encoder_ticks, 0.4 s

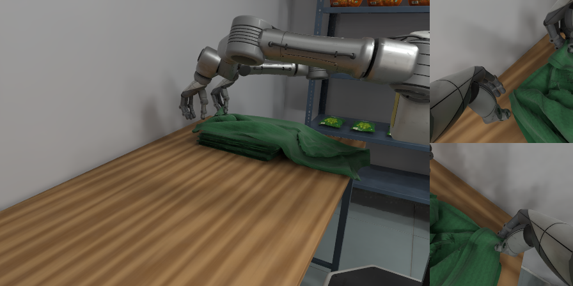R joints 71 32 -58 69 57 -78 48, 806 -144 81, -24 0 -97, 97 0 -24, 0, tips 17 43 135, 25 59 136, 6 58 136, -11 52 131. L joints 94 37 -99 80 77 -53 63, 795 78 116, -14 2 -99, -98 12 14, 38, tips 14 -23 134, 25 -78 135, 6 -78 135, -11 -79 131. Torso joints 657. Base. Camera 96 1095 475, 49 -80 -36, -85 -52 0
2852,2413,1385,2834,2693,1159,2595,0,17,43,135,25,59,136,6,58,136,-11,52,131,3120,2474,926,2954,2921,1450,2769,38,14,-23,134,25,-78,135,6,-78,135,-11,-79,131,657,0,0,2048

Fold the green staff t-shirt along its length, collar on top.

2851,2413,1385,2834,2693,1159,2596,0,18,55,132,24,53,133,7,54,134,-11,52,131,3134,2541,940,3059,2884,1503,2712,46,13,-18,134,25,-83,135,6,-83,135,-12,-84,132,657,0,0,2048
